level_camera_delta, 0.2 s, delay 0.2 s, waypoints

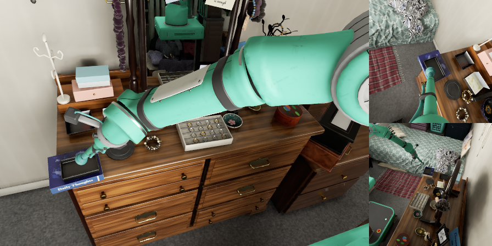R -232 591 426, -53 81 25, -10 -35 93, 40. Camera 739, 6 71 71, 100 -9 0

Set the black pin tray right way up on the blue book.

done
